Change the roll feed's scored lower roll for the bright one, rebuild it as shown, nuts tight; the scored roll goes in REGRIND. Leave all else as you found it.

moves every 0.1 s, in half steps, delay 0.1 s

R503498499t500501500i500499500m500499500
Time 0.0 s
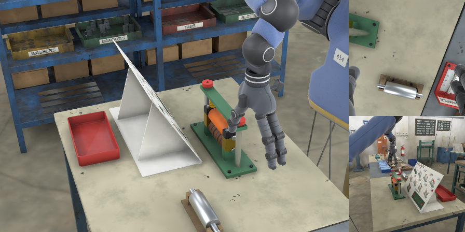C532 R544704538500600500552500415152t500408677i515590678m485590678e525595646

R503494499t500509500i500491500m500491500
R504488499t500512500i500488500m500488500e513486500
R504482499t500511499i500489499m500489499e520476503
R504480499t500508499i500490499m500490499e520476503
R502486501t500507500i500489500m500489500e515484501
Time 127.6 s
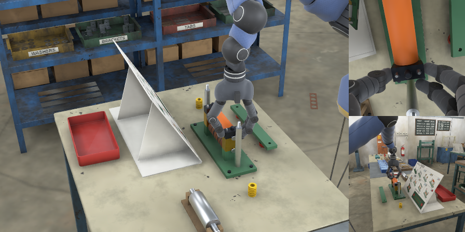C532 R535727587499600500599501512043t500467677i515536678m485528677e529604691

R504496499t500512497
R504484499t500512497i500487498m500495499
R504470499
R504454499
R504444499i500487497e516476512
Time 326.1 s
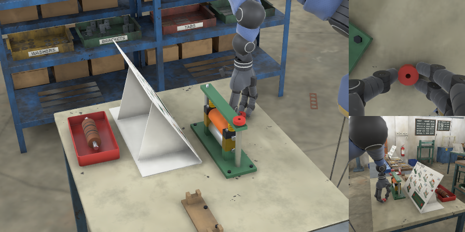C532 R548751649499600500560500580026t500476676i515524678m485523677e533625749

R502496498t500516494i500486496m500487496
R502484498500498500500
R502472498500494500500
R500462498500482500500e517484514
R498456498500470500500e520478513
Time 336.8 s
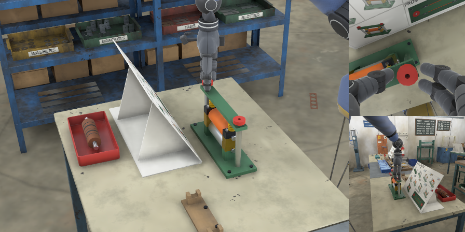C532 R519709634500600500493500600042t500467676i515531677m485531678e550591736

R502498498502408502500e507490495
R502498498502408502500
R504496499500410500500e499504504
R504496499500410500500
R502498500500410500500
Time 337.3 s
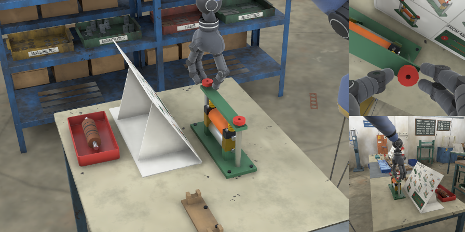C532 R519709634499600500414499551042t500467676i515531677m485531678e552589735

R502496498502412500500e505492495
R502496498500440500500
R502496498500476500500
R502498500
hold
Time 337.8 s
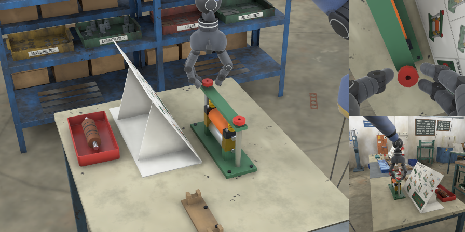C532 R519709634500600500400500509042t500467676i515531677m485531678e553588735

Rt500502500i500499500m500498500
Rt500510500i500490500m500490500
Rt500511500m500489500e490514508
R504498501t500510500i500490500m500491500
R504498501t500504498i500498499m500497498
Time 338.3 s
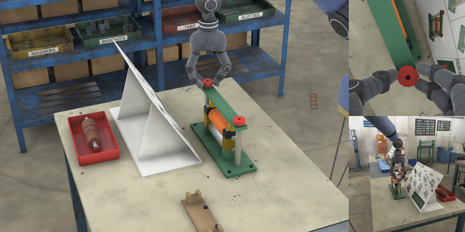C532 R519709634500600500400500509027t500475677i515523678m485524678e552589735

Rt500515493i500491496m500489495
Rt500526488i500482493m500480492
Rt500523490i500483494m500481493
Rt500519493i500486496m500484495
hold
R502496500500502500500
R502496500500532500500
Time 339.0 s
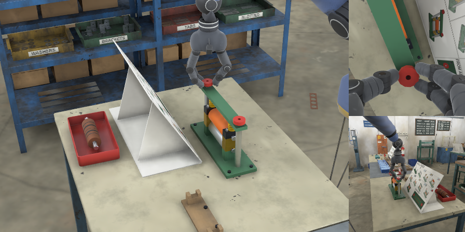C532 R519709634500600500401500513024t500476676i515522677m485523677e552589735

R502496500500570500500t500522491i500484494m500482494
R502496500500590500500t500525489i500482493m500480493
R504496501500596500500t500528487i500480492m500478491e488516508
R504496501500598500500
R504496501500596500500e490516508
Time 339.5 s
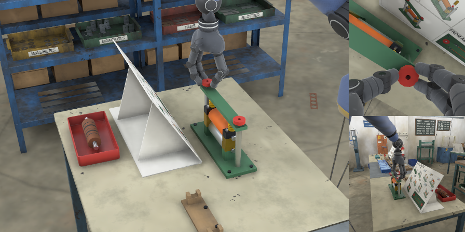C532 R519709634499600500445500583024t500476676i515522677m485522677e549593737

R503496503500596500500
R505496503500596500500e490516508
R506496501500596500500
R506496501500596500500e490514506
R508496502498596500500
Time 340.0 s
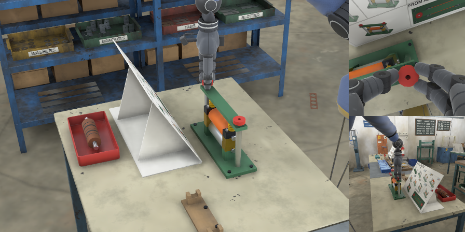C532 R518709634499600500523500597024t500476676i515522677m485522677e547596738

R508496502498596500500e490516508
R508496502500596498500e491512504
R508496502500594498500e489514504
R508496500500596500500e490516506
R508496500500596500500e490516506
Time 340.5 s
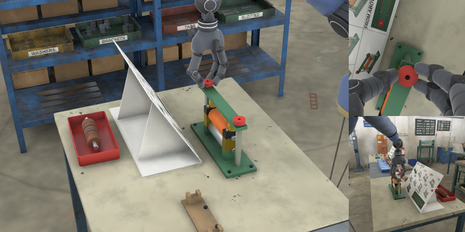C532 R518709634499600500594501534024t500475676i515521677m485522677e544599739

R508496500498596498500e490516506
R508496500498596498500e490516506
R508496500500596500500e491516504
R509496498500594500500e491516504
R507496497498594500500e491516504
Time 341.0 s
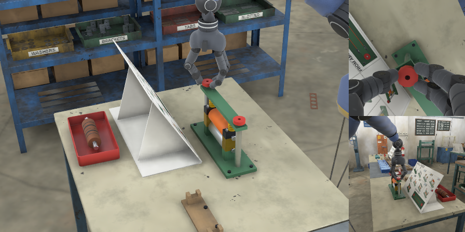C532 R518709634499600500585501447024t500475676i515521677m485522677e543602740

R507496497498596498500
R507496497498596498500e491516504
R505496497500596500500
R505494497500596500500e491512502
R505494497498596500500
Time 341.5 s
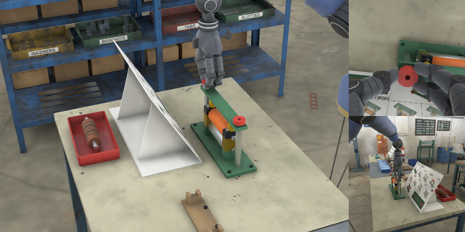C532 R519709634499600501520501402024t500476676i515521677m485522677e541605740

R505496497498596500500e492516506
R505496497498596500500
R503494497500594500500e495512505
R502494498500594500500
R502496498498594500500e494512507
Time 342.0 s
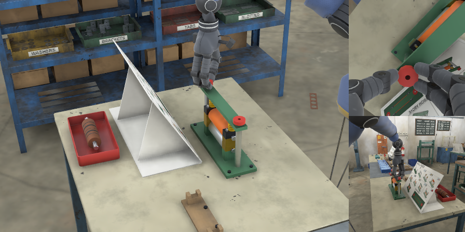C532 R519710634499600501429500430024t500476676i515521677m485522677e539608740

R502496498498594500500
R502494498500570500500
R502494500500532500500
hold
hold
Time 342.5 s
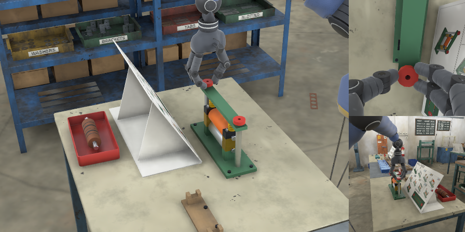C532 R519710634500600500406500465024t500476676i515521677m485522677e538610741

Rt500521492i500487495m500485495e508490502
R502492498t500506498i500496499m500496499e512482501
Rt500499500i500501500m500501500e512482501
R502492500500492502500t500498500i500502500m500502500e512484501
R502492500500460502500t500497500i500503500m500503500e510488500
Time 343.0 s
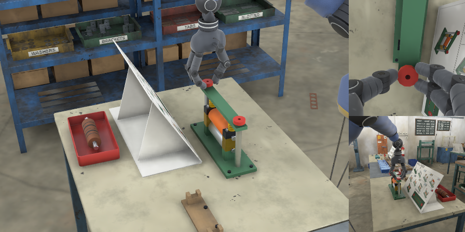C532 R519709634499600500409499459029t500473676i515524677m485524678e541605741

R504496499500424500500t500496500i500504500m500505500e506492499
R502498498502408500500t500494500i500506500m500506500
R502498498502406500500t500496500e502496498
R502498498500406500500e506494501
R504498499500404500500m500502500
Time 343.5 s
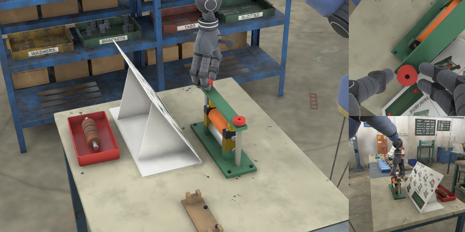C532 R519709634500600500464500407041t500467676i515530677m485530678e543602740

R504498501502406500500e504494501
R502498498502406502500
R503496497500406502500i500501500e506492501
R504496499500406500500
R504496501502408500500e497508503
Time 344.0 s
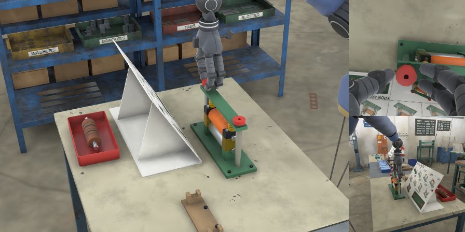C532 R519709634499600500551500414042t500467676i515531677m485532678e544599739

R502498500502410500500
R502500498500408500500e502500500
R502498498500406500500
R504496499502406502500e504492499
R504496499502406502500
